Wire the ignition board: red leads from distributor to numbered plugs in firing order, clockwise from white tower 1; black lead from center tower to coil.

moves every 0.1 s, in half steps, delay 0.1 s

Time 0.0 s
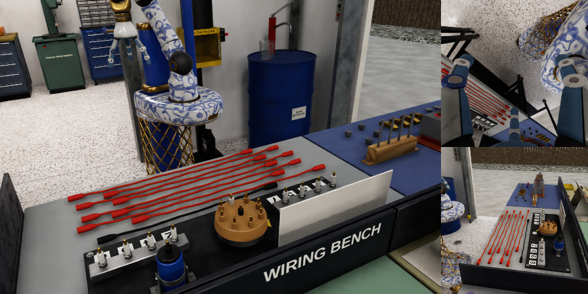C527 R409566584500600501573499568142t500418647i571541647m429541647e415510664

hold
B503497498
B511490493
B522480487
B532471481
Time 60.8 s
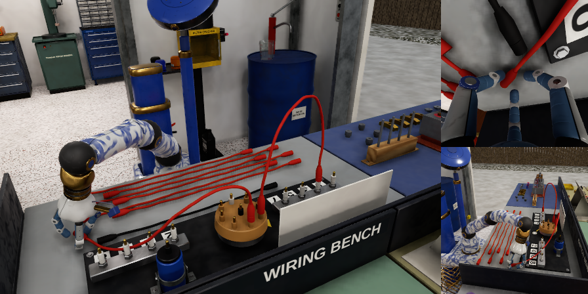C527 R403642419473596511444494417037t500473647i523514646m477513646e439604487

hold
Rt500503500i500499501m502499500
Rt500506500i497498501m504498501
hold
Rt500506500i496497500m505498500
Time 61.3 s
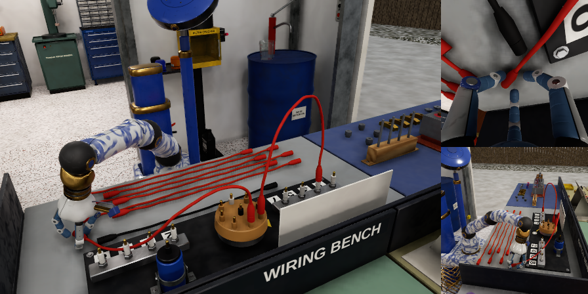C527 R403642419473596511444494417034t500476647i521513646m478512647e439603487

Rt500506499i496497500m506497499
Rt500506499i496497500m505497499
Rt500505500i496497500m505497500
Rt500499500i501500500m504497500
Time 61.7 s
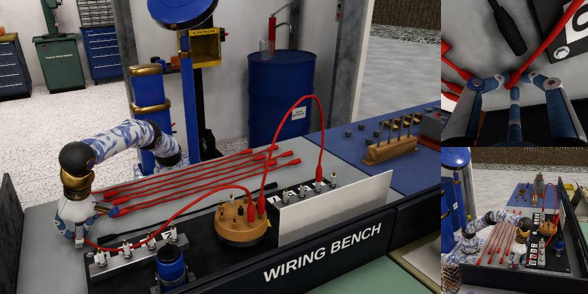C527 R403642419473596511444494417022t500482647i517510647m484510647e439604487

Ri501500500m505496500
Rt500508496i492495496m508494495
Rt500518491i481489489m517489488
Rt500517492i483490490m515489489
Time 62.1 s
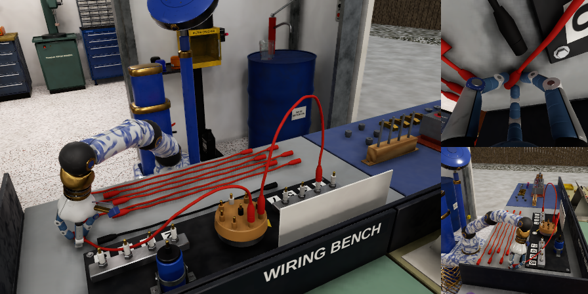C527 R403642419473596511444494417019t500482647i516509646m487509647e439604487

Rt500517493i485488491m511489492
Rt500518492i490486493m509487493
Rt500519491i490485492m510486492
Rt500520490i490484491m510485491
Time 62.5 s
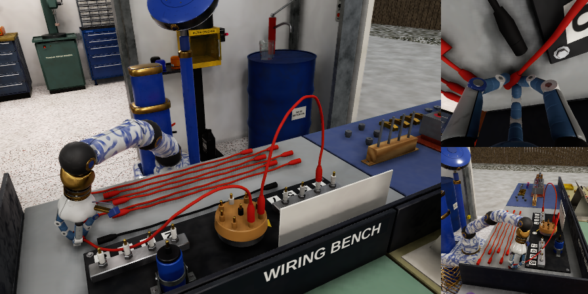C527 R403642419473596511444494417012t500483647i509510644m492509644e439604487

Rt500521489i489483490m511484490
Rt500522488i488482489m512484489
hold
Rt500524486i487481487m513482488
hold
Rt500526484i486480486m514481487
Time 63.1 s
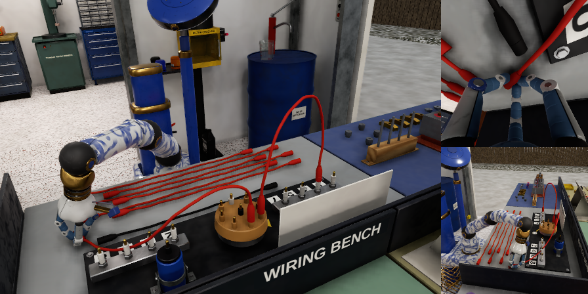C527 R403642419473596511444494417011t500483647i509509644m492509645e439604487

Rt500527483i485479485m514481486
Rt500528482i485478485m515480485
hold
Rt500528483i484477483m516479484
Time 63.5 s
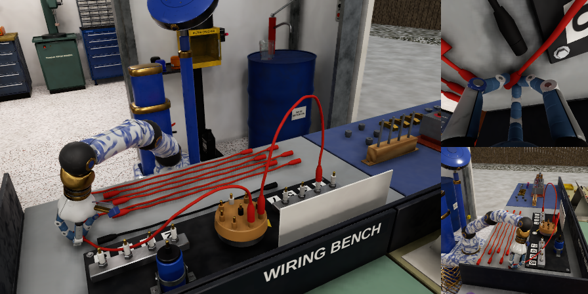C527 R403642419473596511444494417011t500484646i509509644m493509645e439604487

hold
R501500502t500528482i483476482m517478483
R501488506
R501474513t500530481i482475481m517477482
R501458517496502495500t500529482i484476483m515478484
R503448516489504489500t500525485i490478488m509480488
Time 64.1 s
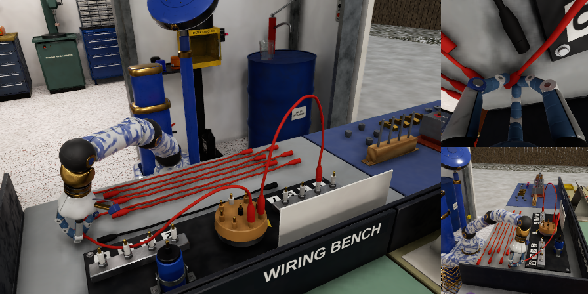C527 R403640420473596512444494417010t500483646i508509644m493508645e440602488

R504442509480506484500i491478488m509480489
R508440503476508480500m509480489
R516442496473508477500t500528483m508481489
R521444489472508475500
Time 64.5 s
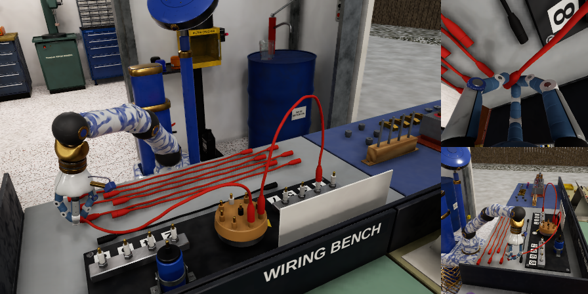C527 R404628422484599500440490421011t500482647i509508644m492508645e437596494

R527448486472508475500t500529483i490477488m509480489
R531452485470508476500t500530482i488476486m511478487
R537456491470508476500t500531480i486475484m513477485
R542458495472508475500t500532479i485474482m515476483
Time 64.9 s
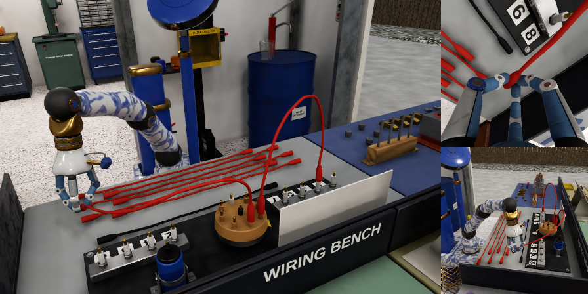C527 R410617418500598480433485427011t500482647i509508644m492508645e434590500

R544462496472508475500t500534476i483473479m517475480
R545464494470508476500t500534477m516475481
R547468489470508476500i484473480
R548472484472508475500
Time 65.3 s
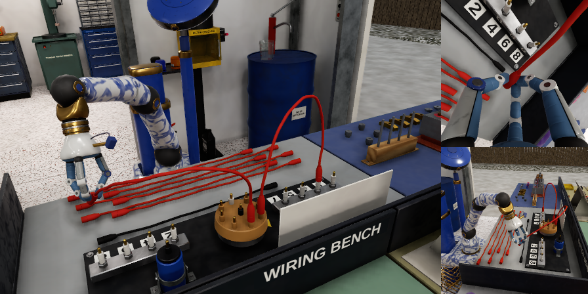C527 R420609416515590460426484435010t500482646i508508644m493507645e437582513

R546482476473508477500
R546490470471508478500
R543500464470508476500i485473481m515474481
R539510459470508476500
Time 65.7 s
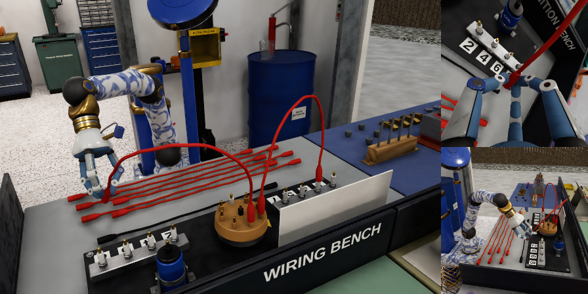C527 R430605411527576441419484443010t500482646i508508644m493507645e439577522

R536520457470508476500
R530528459473508477500t500535477i485473482m514473482
R520530465477506482500
R515532468481504486500
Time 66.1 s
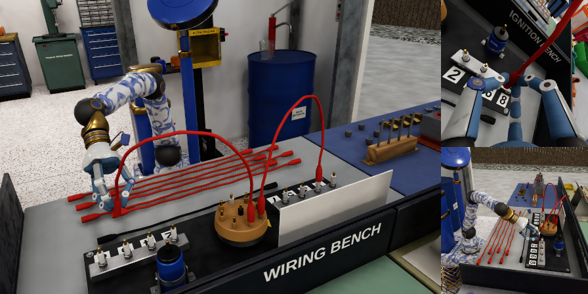C527 R438608402535557426414488451010t500482647i508508644m492507645e439575526

R509526475
R507518482497502497500
R504508490
hold
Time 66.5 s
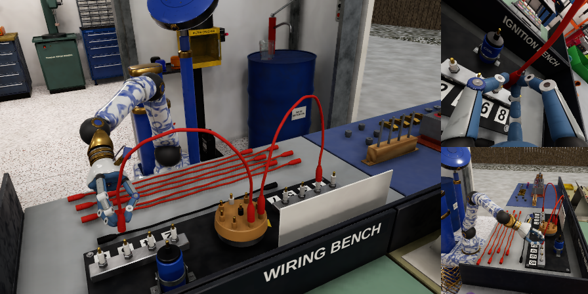C527 R440613396536548420412490454010t500482647i508508644m492507645e439576524

hold
hold
hold
R499510503495502493500t500535476i486473482
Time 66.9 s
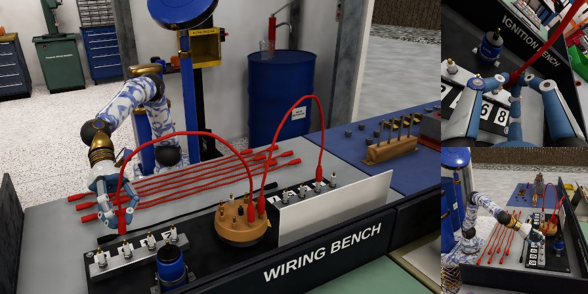C527 R440613395536548420412490454010t500482647i508508644m492507645e439576524

R500522504492504486500
R497526503492506482500
R497522503493506483500
R497518503
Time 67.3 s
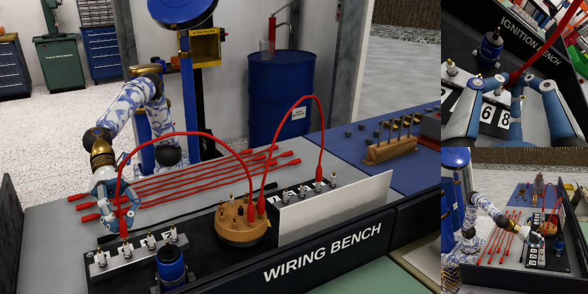C527 R440617396538542417410495457010t500482647i508508644m492507645e438576525

R499514503
R500514500
R500514500
R500512500
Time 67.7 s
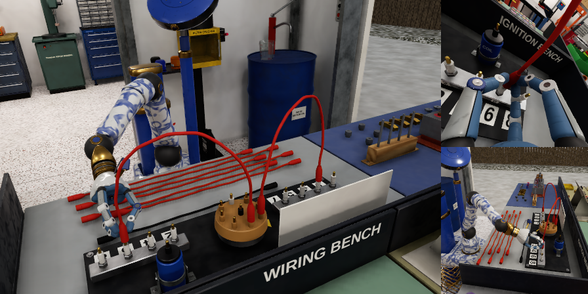C527 R440620396538539416409498458010t500482646i508508644m492507645e438576525

R502514499
R501518497
R499522498
R499524498502500499500
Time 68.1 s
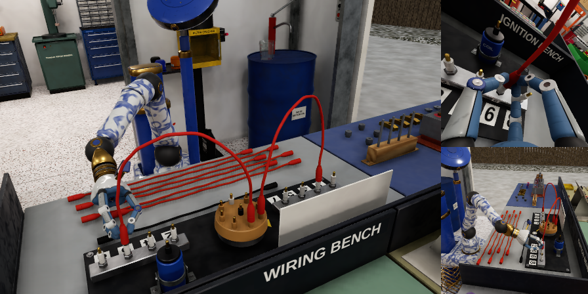C527 R440621396538538416409498458010t500482647i509507644m494507645e438576525

R499526498
R499526498t500533479i470483473m525481472
R498522496
Rm520481476
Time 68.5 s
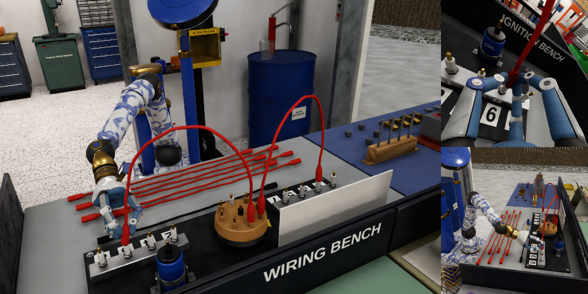C527 R440623397538537415409499458009t500482647i510505644m499507642e438576524

hold
hold
R498516494
R498520494
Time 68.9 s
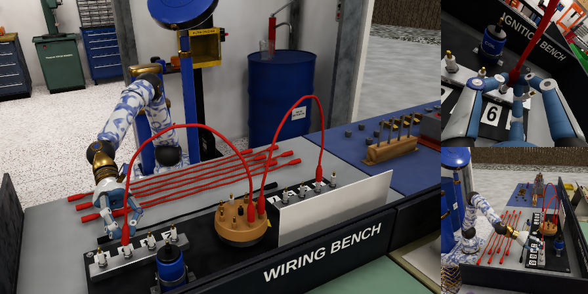C527 R440623397538537416409499458009t500482646i510506644m500508641e438576524

R498522494
R498526494
hold
hold
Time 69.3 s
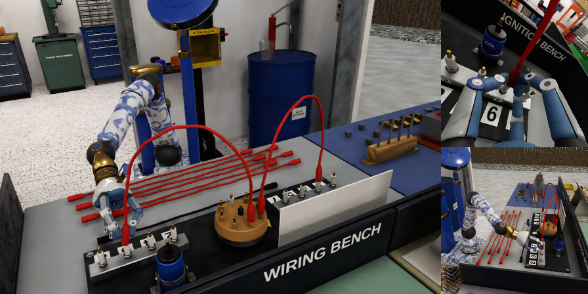C527 R440624397539537415409499458009t500483646i510506644m501508641e437576524

hold
R498528494t500538473i464479464m525477468
R498532494t500539472i463478462m526476466
R497534493t500539471i462478461m526476465
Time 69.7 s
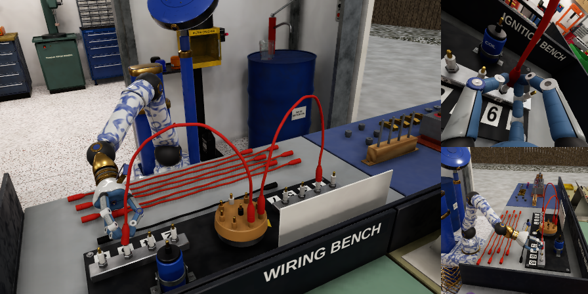C527 R440624397539536415409499458009t500483646i511506643m501508641e437576524

R497536493
hold
hold
hold
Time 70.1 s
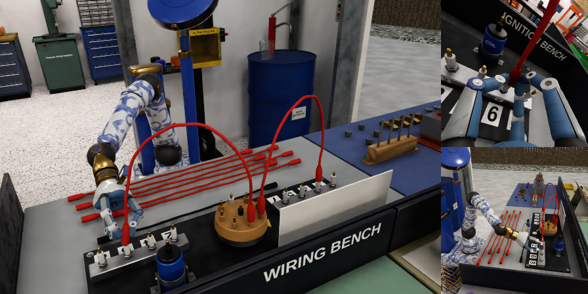C527 R440625397539536415409499458010t500484645i513506644m504508640e437576524

R497534493t500540469i458477455m525475462
R497538493t500542466i456476450m527474458
R497540493t500542465i455476449m526474457
R500536489t500538468i453477446m524476461
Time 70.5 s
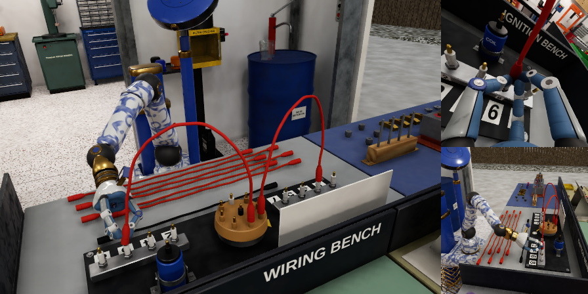C527 R440626398539536415409499458009t500488643i517505645m507505637e437576524

hold
Rt500535470m506493494
R488522492t500529475i477471462m488507524
Rt500521482i502496510m483513533
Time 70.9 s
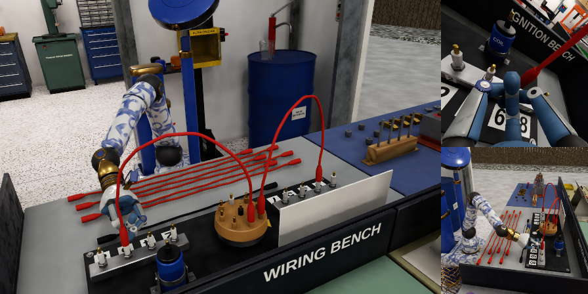C527 R444629398540537416410499456025t500503636i478492614m528480603e438577523

Rm487512525
R471508488i499492499m494509511
R471504488i493488483m502505497
Rt500523479
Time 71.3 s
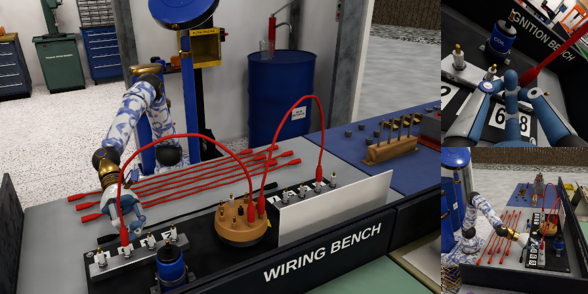C527 R444629398540538417410498456017t500501639i480496627m522481618e438576523

Ri494489485m500506503
R497502497500500500500i495491490m497508509
Rt500524478i496492492m497508510
Rt500521480m497508509
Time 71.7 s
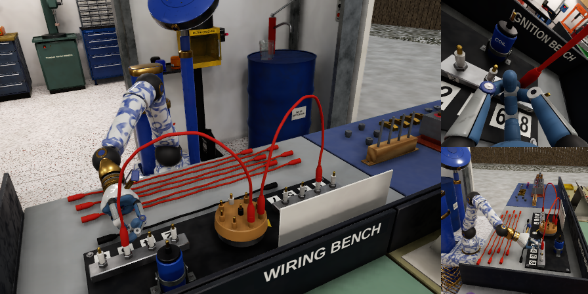C527 R445629398541538417411499455021t500504637i480494624m524480614e438576524

Rt500519481i495491490m497507507
Rm498507507
Rt500517483i498492493m495508509
Rt500513488i502494498m491510514
Rt500508492i506497503m487512518
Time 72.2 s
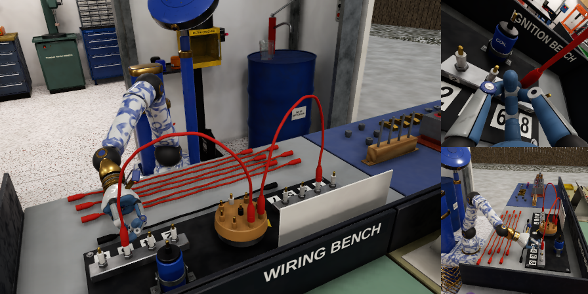C527 R445629398541538417411499455021t500505637i480495624m524481614e438576524

Rt500504497i508502507m482511521
R488500498t500501498i511504509m478513522
R492500501t500490503i522509513m469519523
R495500504t500477507i532514515m460524523
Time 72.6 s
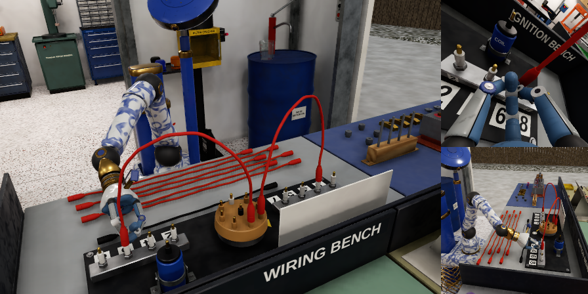C527 R444629398541538417410499456010t500501640i485502631m517485623e438576524

R498496510t500473508i533513513m461524521
R496488510t500483503i528511509m468521516
R492484508501500502500i524509508m485513506
R488476503502500506500t500499499i522507506m496506501
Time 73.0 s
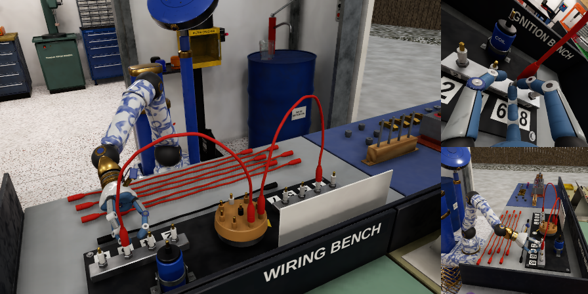C527 R443628400540538417410499456024t500474647i508511642m481507645e438575526

R483464496507498510500i521505506
R480460489508498514500i520504505
R479462487507500517500i518503504
R481470491505500513500i498498499
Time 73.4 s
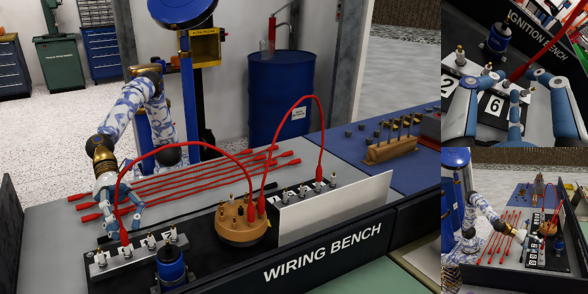C527 R440622400538544419411494455042t500473647i529516648m477513646e438575527

R486478493503500507500i491497498
R493488494502500504500i490498498
R497494497
Ri497499500
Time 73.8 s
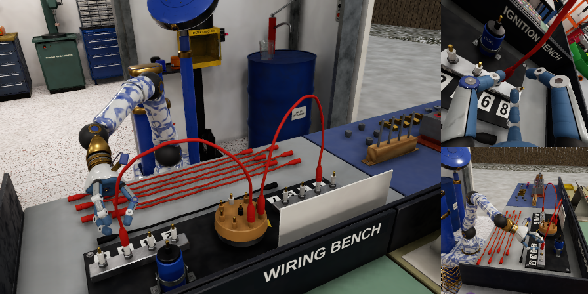C527 R437617399535549420411490455040t500473646i526514647m477513646e438575526

hold
hold
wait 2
R503498501
hold
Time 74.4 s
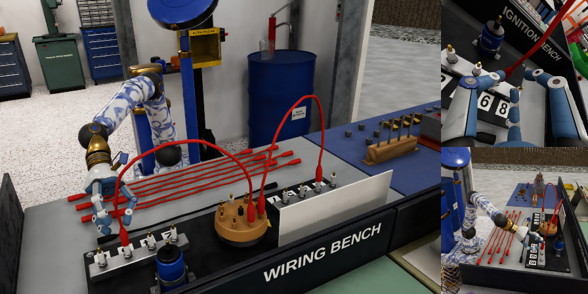C527 R436617398535548420411490455038t500473646i523513647m477513646e438575526

hold
hold
R503506492
R507512486
R507516482
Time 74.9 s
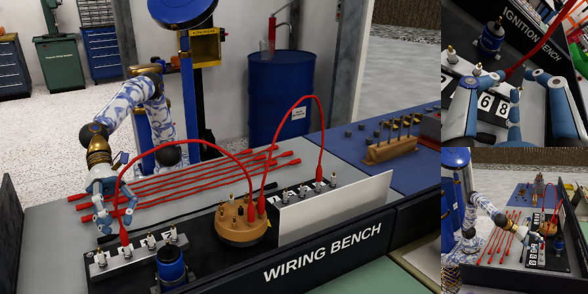C527 R437617398535548420411489455038t500473646i523513647m477513646e438576526

R508516483
R506514484
R506508489
R501504493
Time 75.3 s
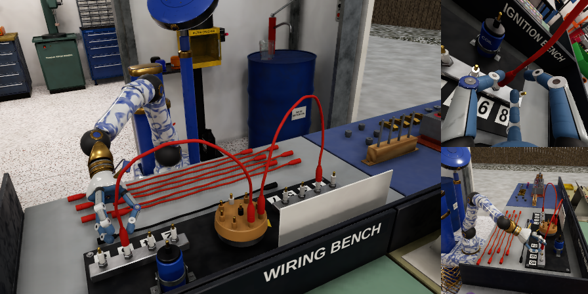C527 R439620395535549420411490455038t500472647i523513647m477513646e438577522

R501502497
hold
hold
Ri495497500m503498501
hold
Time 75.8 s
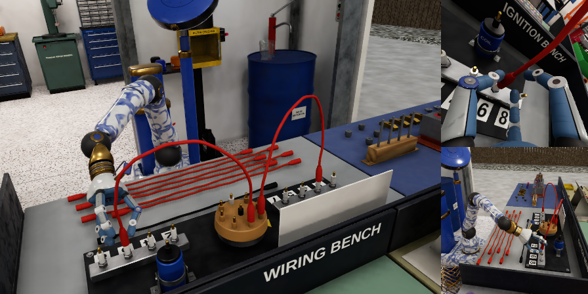C527 R439621394535548420411490455038t500472647i523513647m477513646e438577521

Rt500501500i495497500m504498500
Ri495497500m505497500
Ri495497500m505497500
Ri495497500m505497500
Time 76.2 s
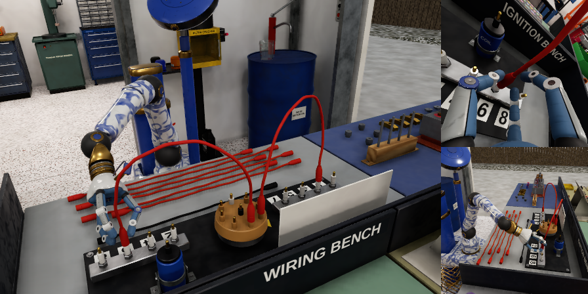C527 R439621394535548420411490455030t500472647i517510647m482510647e438577521

Ri495497500m505497500
Ri495497500m505497500
Ri495497500m505497500
Ri495497500m505497500
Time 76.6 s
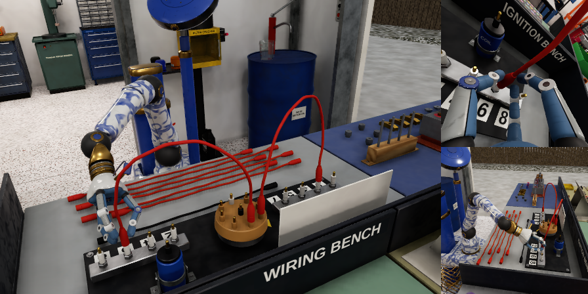C527 R439621394535548420411489455021t500472647i511506647m487507647e438577521

Ri495497500m505497500
Ri495497499m506497499
Ri497499499m504498499
Rt500510497i489494493m510494493
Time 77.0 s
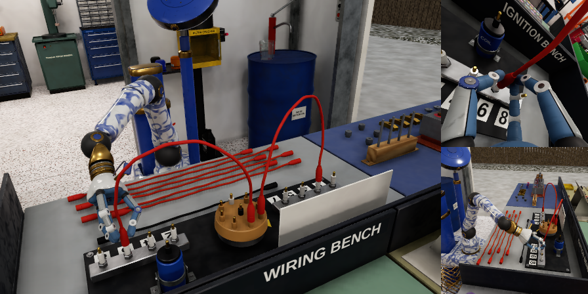C527 R439621394535548420411489455013t500472647i506503647m493504647e438577521

Rt500518493i480489485m519489486
Rt500516493i482490486m517491487
Rt500517493i479488484m520490485
Rt500520490i476486480m523488481
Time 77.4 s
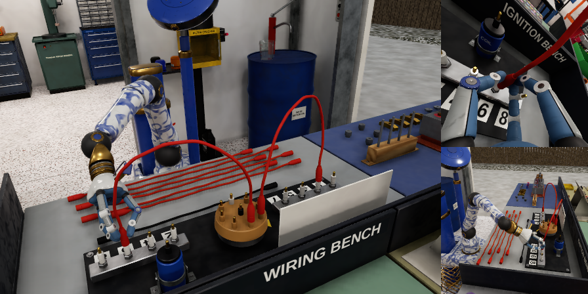C527 R439621394535548420411490455008t500475646i505503646m494502645e438577521

Rt500523489i473485477m526486478
Rt500525488i471484474m528486476
Rt500527486i469482470m530484472
R498502501t500529484i467481466m533483468
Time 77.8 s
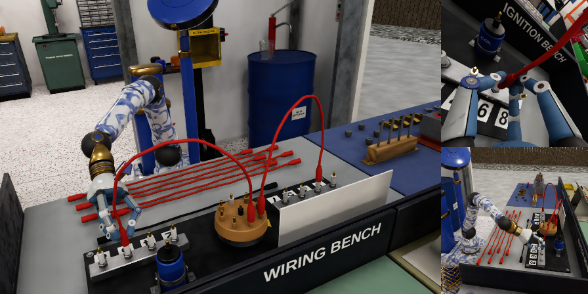C527 R439621394535548420411490455007t500476646i505502646m495501645e438577521

R498506501
R498510501
R497512499m532483468
R497514499
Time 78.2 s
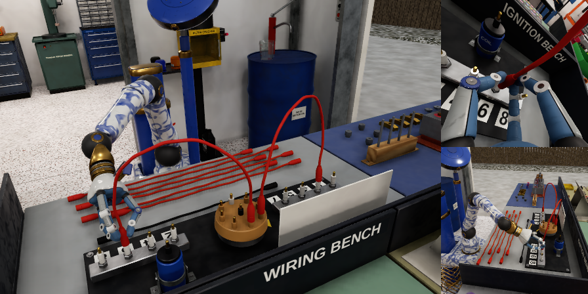C527 R439621394535548420411490455007t500476646i505502646m495502645e438577521

hold
hold
hold
R497506499
R497500499
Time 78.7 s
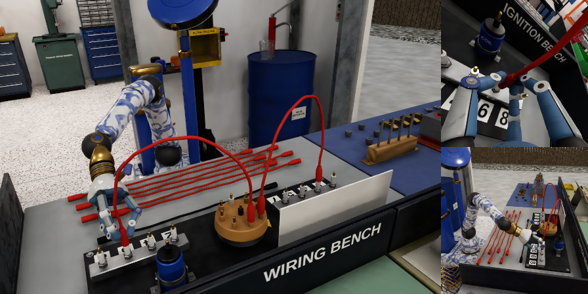C527 R439621394535548419411490455007t500476646i505502646m496501644e438577521

R497498499
R497496499
Rt500529484
hold
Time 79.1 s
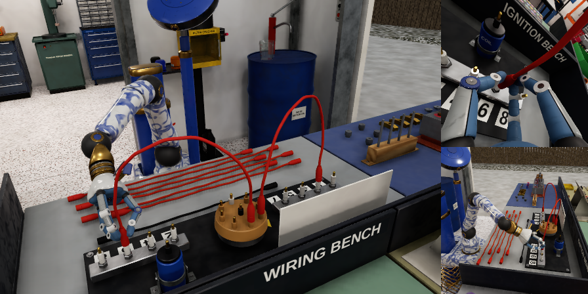C527 R439621394535548420411490455007t500476646i505502645m495501645e438577522

hold
R495496498500502500500t500515494i481489486m518490487
R490496498t500499500i499500500m501500500
R492496497500502500500i501501500m500501500
R496496500t500500499i501501500m499501500
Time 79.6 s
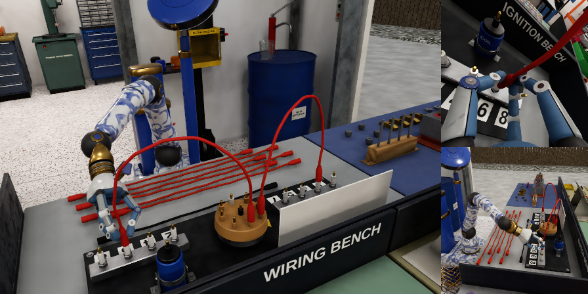C527 R439621394535549420411490455009t500473646i505502646m494501645e438577521

R496492506t500501499i501502499m499502499
R492486512t500500499i501502499m499502499
R488478523t500494499i510507500m489507500
R487474530t500493500i515509501m485510501
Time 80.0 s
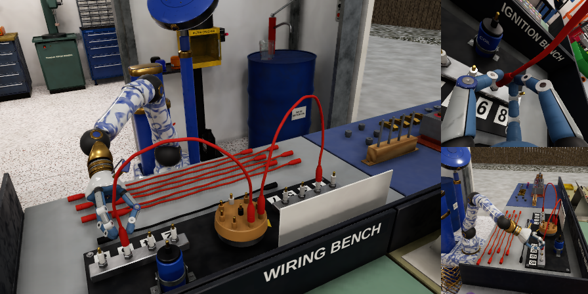C527 R438619395534549420411490456015t500470646i507503646m492503645e438577523

R489474531503494507500t500495500i514508501
R491476530506488515500t500500501
R491480530509484522500t500503501m497503501
R493484534511482526500t500504500i502501500
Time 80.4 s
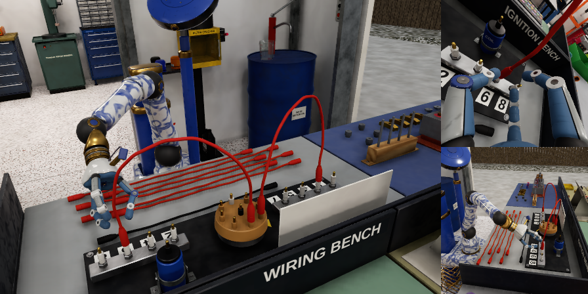C527 R435614401535552422413486452041t500464646i522512646m478512646e438575527

R495490535511480530500t500504500
R498494536511478530500t500504500
R498496536513478529500t500504500
R498498536513480529500t500504500
